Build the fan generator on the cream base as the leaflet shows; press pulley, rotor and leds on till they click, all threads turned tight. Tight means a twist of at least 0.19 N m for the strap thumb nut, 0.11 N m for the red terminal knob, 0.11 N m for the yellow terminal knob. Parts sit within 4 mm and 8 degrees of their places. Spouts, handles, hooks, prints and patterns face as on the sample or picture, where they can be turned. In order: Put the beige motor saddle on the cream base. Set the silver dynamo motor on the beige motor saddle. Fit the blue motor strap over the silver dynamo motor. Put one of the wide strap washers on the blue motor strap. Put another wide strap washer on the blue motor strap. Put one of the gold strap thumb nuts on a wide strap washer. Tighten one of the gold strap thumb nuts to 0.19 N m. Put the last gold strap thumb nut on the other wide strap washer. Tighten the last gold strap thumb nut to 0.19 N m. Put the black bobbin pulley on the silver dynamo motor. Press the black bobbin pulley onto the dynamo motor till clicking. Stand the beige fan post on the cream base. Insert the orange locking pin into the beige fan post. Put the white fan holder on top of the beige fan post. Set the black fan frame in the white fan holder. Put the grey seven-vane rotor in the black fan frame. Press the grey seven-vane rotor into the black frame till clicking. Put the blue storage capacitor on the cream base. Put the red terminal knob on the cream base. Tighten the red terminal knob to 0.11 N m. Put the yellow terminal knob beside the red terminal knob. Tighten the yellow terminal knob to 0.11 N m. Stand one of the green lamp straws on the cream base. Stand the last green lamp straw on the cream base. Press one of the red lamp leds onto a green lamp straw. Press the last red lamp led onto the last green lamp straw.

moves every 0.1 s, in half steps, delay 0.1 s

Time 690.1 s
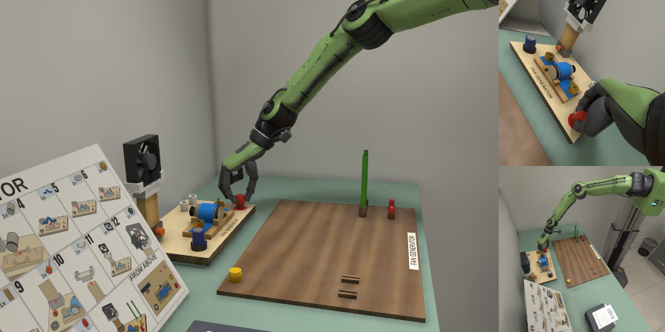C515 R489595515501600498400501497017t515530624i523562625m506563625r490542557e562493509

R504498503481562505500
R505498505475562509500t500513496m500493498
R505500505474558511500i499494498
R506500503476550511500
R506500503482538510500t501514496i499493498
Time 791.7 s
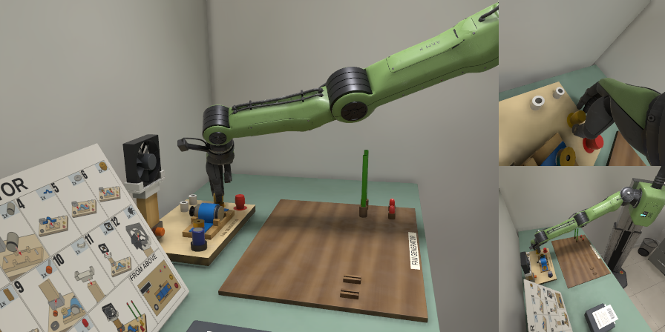C515 R476595519511599503479500598032t515523624i524570626m507570625r490540566e549532483

R495502495515432468500
R497502494518434470500
R497502492520438473500
R499502494519446478500
R499502494516458484500
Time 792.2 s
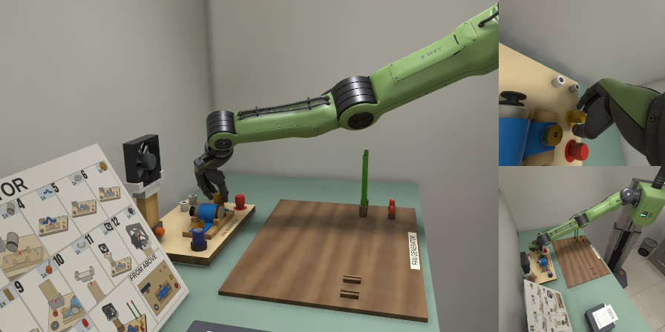C515 R476595519528591529428500570032t515523624i524570626m507570625r490540566e554538487

R501502496514468488500
R501500496511476491500t500504500i500495499m500497500
R500500498506486497500t500505500i500494499m500496500
Rt500505500i500494500m500496500
Rt500504500i500496500m500496500
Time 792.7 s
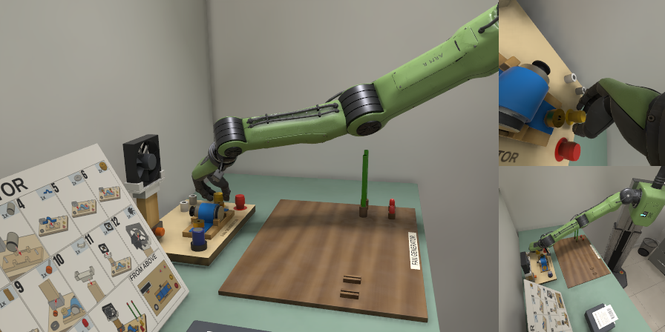C515 R476595519527585545414500552024t515527624i524566625m507567625r490540566e557540490

R500500500498504502500t500504500i500496500m500496500
R500500500495510503500t500499500i499500500m500496500
R500500502493516505500m500496500
R500498502489524507500t500505499i499498500m500499500
R501498504484534510500t501513497i499494498m499496498r500500498
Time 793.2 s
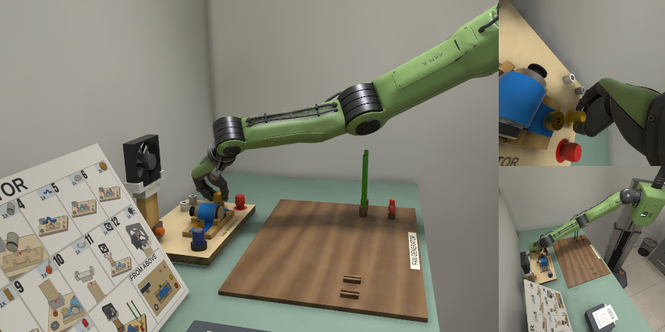C515 R475595519528588539419500558021t515527625i523564625m507563625r490540566e555539488

R501498504481546518500t501515496i499492498m499495497r500500497
R503498505481554522500
R503496505482558526500m500494498r500500497
R503496505484560528500t503512497r500500497
R505496505488562531500
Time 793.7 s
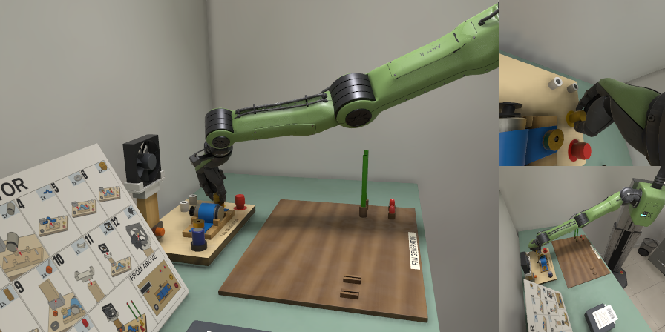C515 R476595519522597512452500588018t514530624i523563625m506563624r490541562e550533483

R506498503492564531500r500500497
R506498501494564531500
R506498501498562532500t502514496r500501497
R506498499501560533500
R506500497503558533500t503516495i499492497m500494498r500501498
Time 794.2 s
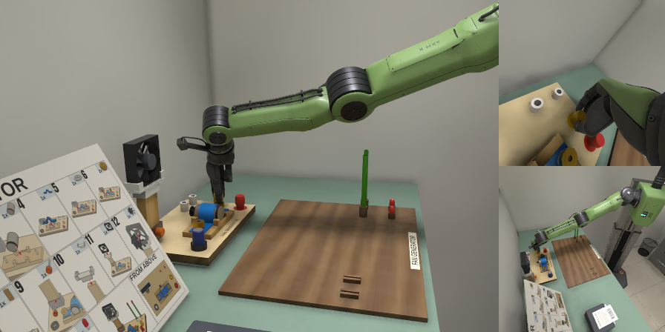C515 R476595519497600501506500600017t514530624i523563625m506562624r490541558e549532482

R506500497506550531500t504517495i499490497m500493498r500501499
R506500497508540527500t504517495r500501499
R505500497509530523500r500501499
R502498498505522519500
R502498498503512510500
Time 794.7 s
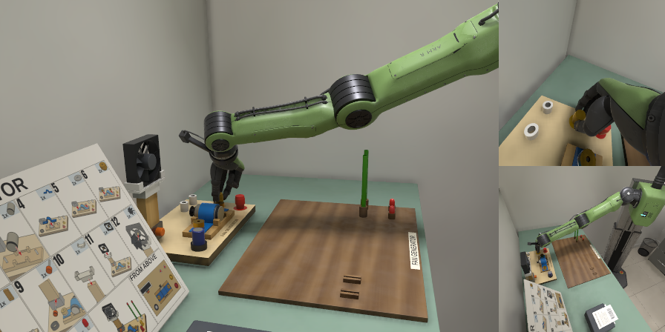C515 R476595519475596511542500591016t514531624i524562626m506562625r490543556e551536483

R502498500501504504500
R500498500
hold
Rt503513496i498492497m500495498
Rt501504499i499497499m500498499
R500498500500500500500t500499500i500501500m500501500
R500498500500498498500t500498500i500502500m500502500
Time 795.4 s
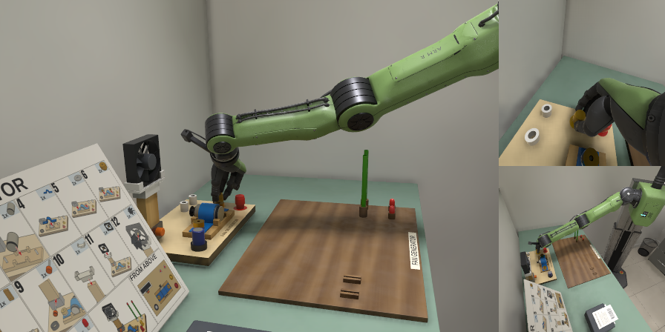C515 R476595519473595513544501590019t514529624i524564626m506562624r490543556e551536483

Rt500497500i500503500m500504500
R500500500499494496500t500496500i500504500m500505500
R498500502495490491500t501495500i500506500m500506501r500498504
R498498502494482485500r500497506
R496498501493474481500t501498500r500498508
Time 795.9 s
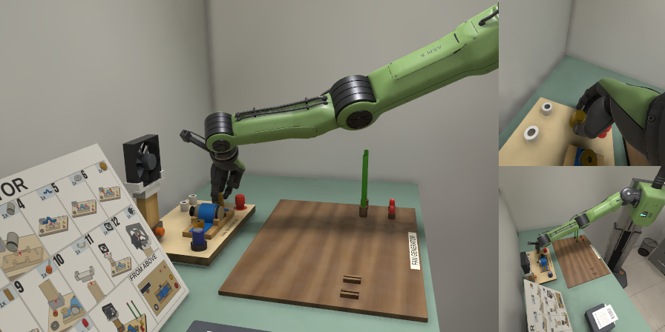C515 R476595519478597509538500593031t514524624i524570626m506569625r490541559e550534482

R496498501493464475500i499501500m500501500
R495498503494454471500r500500504
R496498501497444467500
R494500499499440467500r500500502
R494500497502436468500
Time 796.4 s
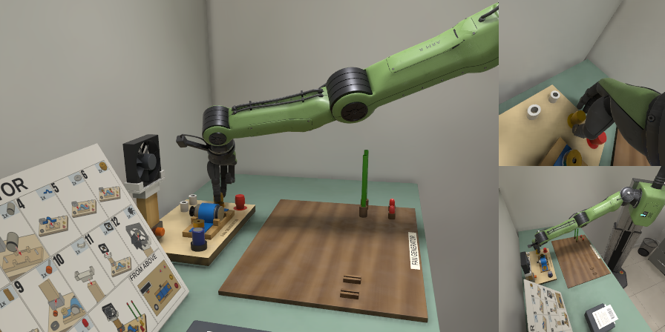C515 R476595519503600500496500600032t515523624i524571626m506570625r490540565e548531482

R494500497507434467500
R494500497511432467500
R495502495515432468500
R497502494518434470500
R497502492520438473500
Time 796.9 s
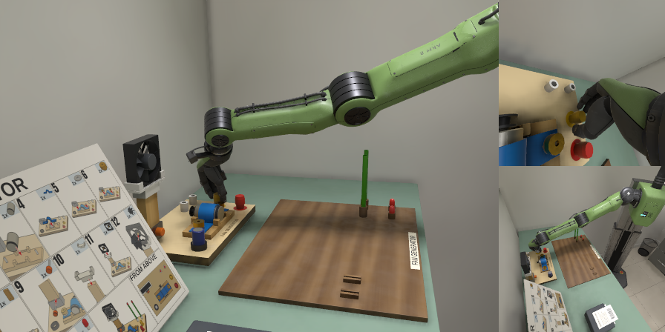C515 R476595519527593523436500577032t515523624i523571626m506570625r490540566e551535485

R499502494519448478500
R499502496518456484500
R501502496514468490500
R501502496511476493500t500504500i500494500m500496500
Rt500505500m500495500
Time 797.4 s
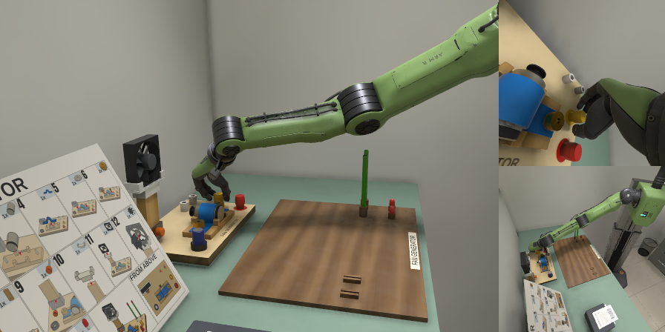C515 R476595519527586543416500554031t515524624i524570626m506569625r490540566e557540490

Ri500493499m500495500
Rt500504500i500493499m500495500
R500498500498502500500t500504500i500498500m500495500
R500498500496508501500m500495500
R500498500493516505500t500503499i499497499m500498499
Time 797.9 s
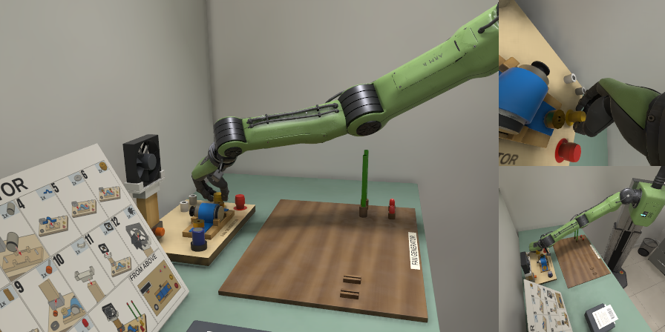C515 R475595519527586543416500554020t515529625i524564626m506563626r490540566e556540489

R502498502489526509500t501510497i499493498m500496498r500500498
R502498502486534512500t501513496i499492498m499495497r500500497
R501496504482544516500
R501496504481552522500t502512497i499492498m500493498r500500497
R503496505482558526500t502513497r500500497
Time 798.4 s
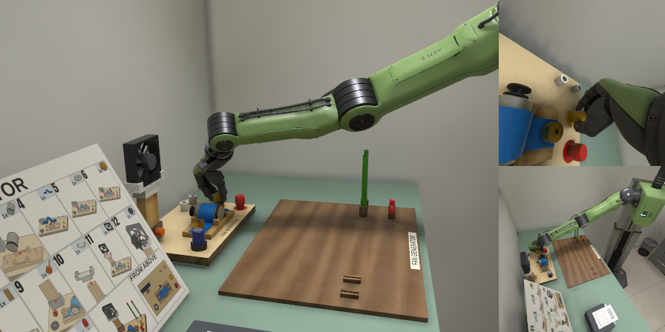C515 R476595519527594521438500579017t514530624i524563626m506562625r490540563e551535485

R505496505484562528500t503515496i499491497m500493498
R506496503486562528500t503517495i498490497m499492497r500500497
R506496503490562531500
R506496501496562532500t503518494i498489496m500492496r500501497
R506496499498562532500
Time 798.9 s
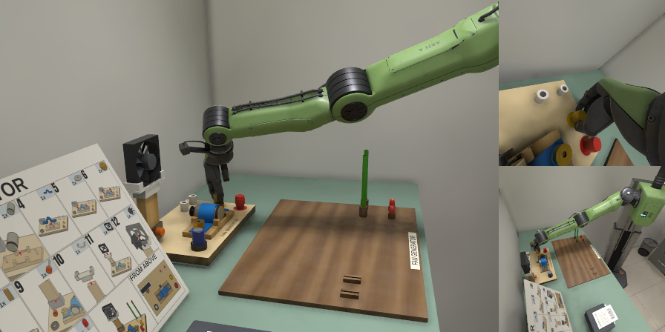C515 R476595519506600501489500599016t514531624i524562626m506561625r490540559e549531482

R506498499501562535500
R506498497503558535500m499492497r500501498
R506498497506550531500
R505498497508540527500t505515495i498491497m499494498r500501499
R505498497509530523500t505513497m500495499r500501499
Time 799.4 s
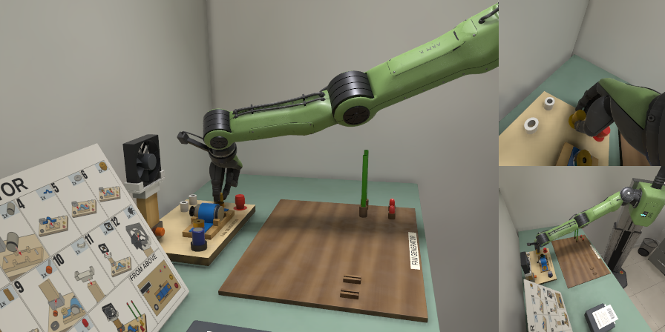C515 R476595519480598508536500593015t513531624i524562625m506561624r490542556e550534482

R505498497507520519500
R502498498503512510500
Rt503516495i498490497m500494498
Rt503518494i498489496
Rt503519494i498488496m500493498
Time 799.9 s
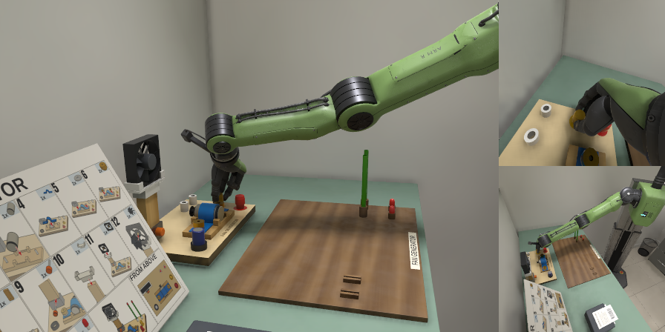C515 R477595519473595513545501589016t515531624i524562626m506561625r490543555e551536483

Rt502514496i499491497m500495498
Rt501505499i500497499m500498499
R500498500500498500500t500499500i500501500m500501500
Rt500498500i499502500m500502500
R500498500500498498500t500497500i499503500m500504500
R500498502499494496500t500496500i500504500m500505500
R498500502497490492500t501494500i500506500m500507501r500498505
R498500502496482485500t501496500r500499506
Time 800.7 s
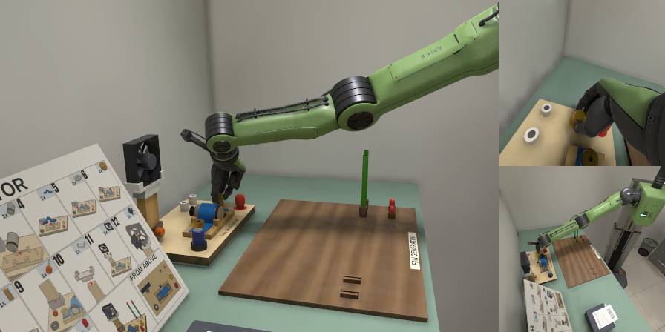C515 R476595519475596511542500591025t514526624i524567626m506566625r490543555e551535483

R496498501495474481500r500500507
R495498503493464475500r500499506
R494498501494454471500i500500499m501501500
R494500501497446467500r500499503
R494500499499440467500
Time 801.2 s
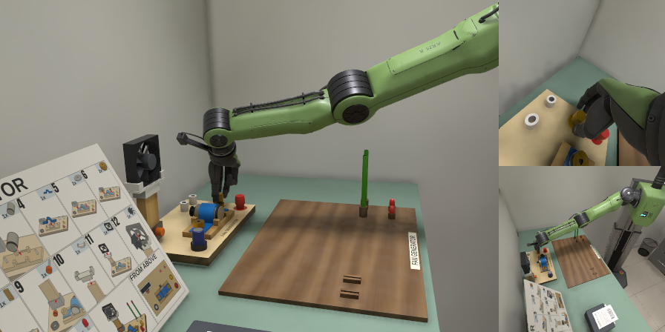C515 R476595519496600501507499600032t515523624i524571625m506570626r490540565e549532482

R494500499503436466500
R494500497507434467500
R494500497511432467500
R495500495515432468500
R497502494518434470500
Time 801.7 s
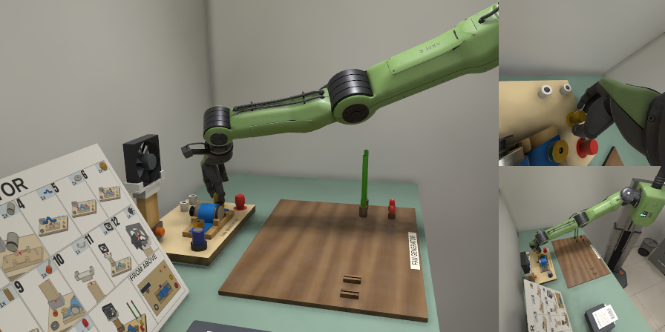C515 R476595520523596514450499587033t515523624i524571625m507570626r490541566e550534484

R497502492520438473500
R499502494519448478500
R499502494516458484500
R501502496514468488500
R501502496511476491500t500505500i500497501m500495500
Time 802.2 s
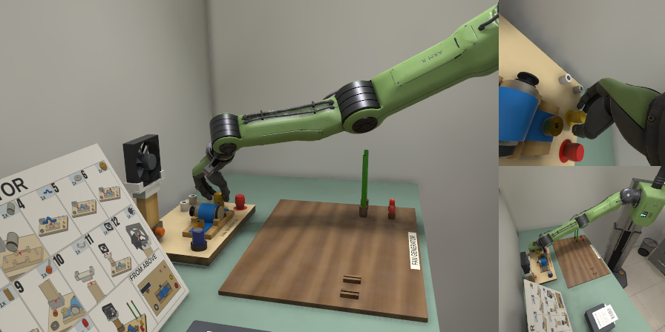C515 R476595519528588539419500559033t515523624i524571625m507570626r490541566e556539489

R500500498506488497500m500494500
Rt500505500i500496500m500494500
Rt500505500i500494500m500494500
R500500500498502502500t500504500i500494500m500494500
R500500500495508503500t500499500i500494500m500499500
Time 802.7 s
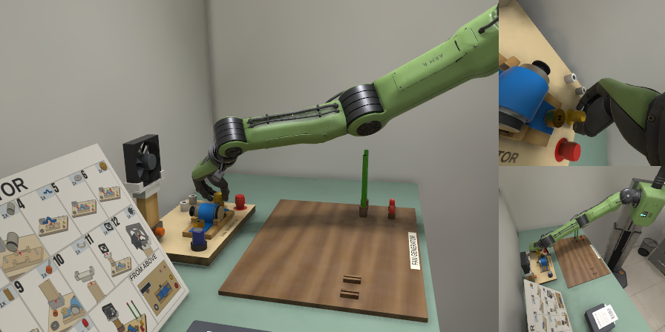C515 R476595519527586544415500552021t515529625i524565626m507564626r490541566e557540490

R500500502493516505500t500501500i500498500m500497499
R500500502489526507500t501509497i499496498m499495497r500500499
R502500502486534510500t502517495i499494497m499492496r500500497
R501498504483544518500t502515496i499494498m499493497
R501496504481552522500t502515496i499493498m500493497r500500497
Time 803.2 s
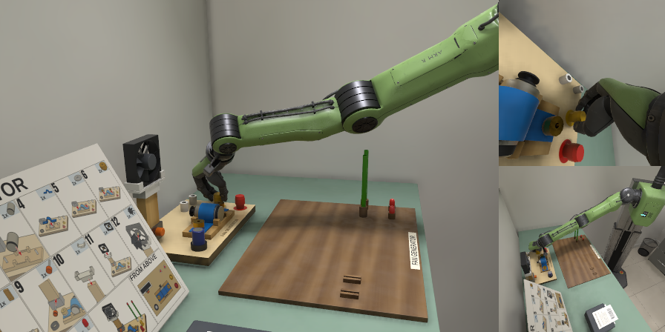C515 R476595519528591530427500569017t515530624i524563625m506562625r490541564e553537486

R503496505480558525500m500492498r500500497
R503496505484562528500t502516495m500492497
R503496505488562531500t503518495i498491498m500491497r500500497
R506498503490562531500t503519494i498491497
R506498501494562531500r500501497
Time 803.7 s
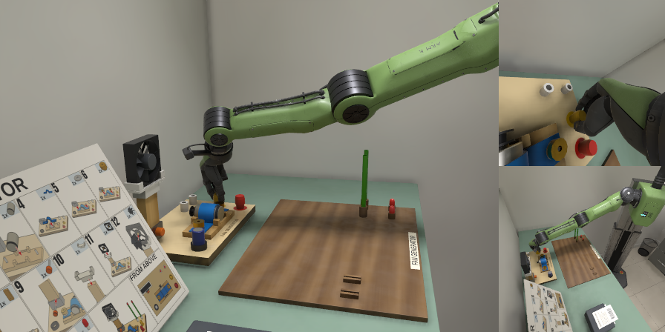C515 R476595520514599504473500596017t514530624i523562626m507561625r490541560e549531483

R506498501498562532500m499492497
R506498499501560533500
R506500497505558533500r500501498
R506500497508550531500
R505500497508540529500
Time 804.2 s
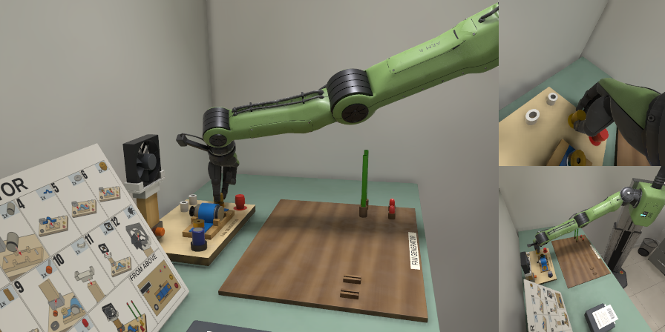C515 R476595519486599504526500597016t515530624i523563625m506561625r490542557e550534482

R502500498507530523500
R502498498506522517500
R502498498505512511500
R500498500
hold
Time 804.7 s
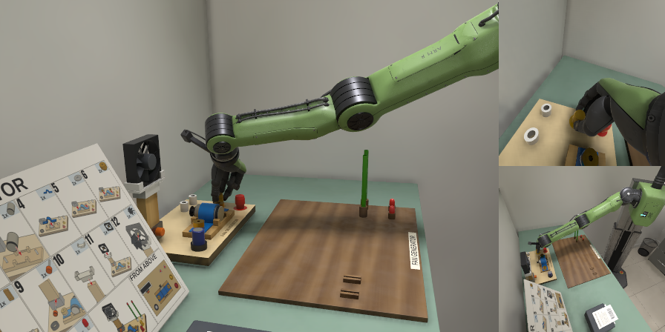C515 R477595519473595513545500589016t515530624i523563625m506561625r490542556e552536483

hold
R500498500500500500500t501510498i500495499m500497499
Rt500499500i500499500m500499500
R500498500500498500500t500498500i500501500m500501500
R500498500498498498500t500498500i499503500m500503500
R498498500497494494500t500497500i500504500m500505500
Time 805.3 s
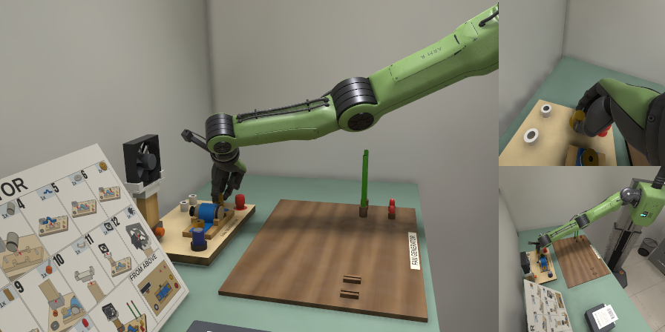C515 R477595519473596513544501590021t515527625i523565626m506562625r490542556e551536483

R498498502497490492500t501495500i500506500m500508500r500499502
R498500502496482485500r500499505
R497500504493474481500t500498500r500499506
R495498503493464475500r500499506
R494498501494454471500m501501501r500499505
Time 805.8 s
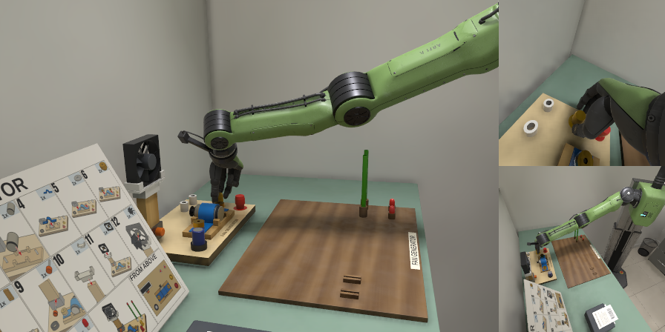C515 R476595520486599504526500597032t515523625i523570626m506570625r490541562e549533482

R494500499496444469500r500499504
R494500499499440467500
R496500499503436466500r500500501
R494500499507434467500
R494500497511432467500
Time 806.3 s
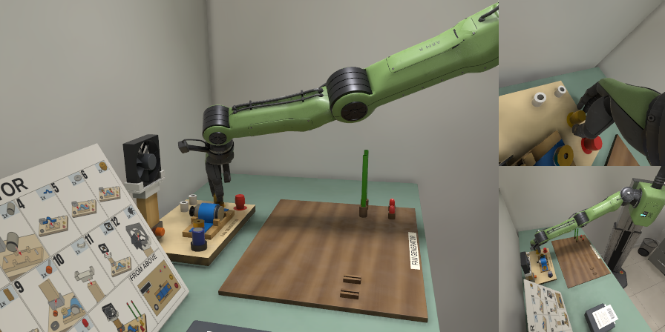C515 R476595520514599504473500596032t515523625i523570626m507571626r490540566e549532483

R495500495515432468500
R497502494518434470500
R497504492520438475500
R499502492519448478500
R499502494516458484500
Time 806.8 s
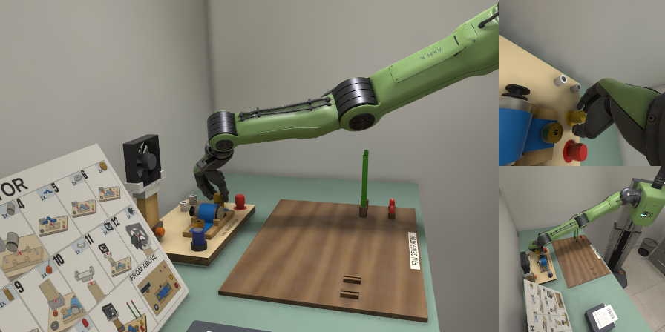C515 R476595519528590532425500567032t515523625i523570626m507571626r490540566e554538487

R501502496514468490500
R501502496511476493500t500505500i500494500m500495500
R500500498506488497500t500506500m500494500
Ri500493500m500494500
Rt500505500i500493500m500494500
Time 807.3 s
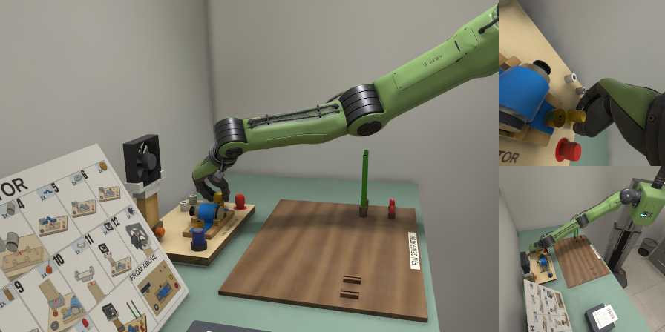C515 R476595519527586544415500552021t515528625i524565626m507565626r490540566e557540490

R498500500498502500500t500502500i500498500m500494500
R500500500496508501500i500497499m500498499
R500500500493516505500t501509497i499494498m499497498r500500499
R502498502489526509500t502516495i499491497m499494496r500500497
R501498504486534512500t502517495i499491497m499492497
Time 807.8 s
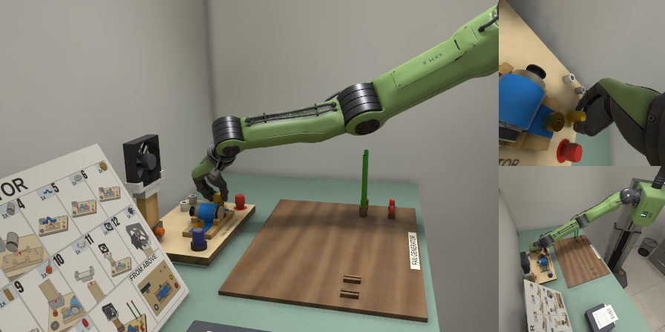C515 R476595519528589535423500564018t515530624i524563626m506562625r490540564e555539488

R501496504482544516500t502517495i499490497m500492497r500500497
R501496504481552522500r500500497
R503496505482560526500t503518495i498490497
R505496505484562528500t503519494m500492497r500500497
R505496505488562529500t504519494r500501497
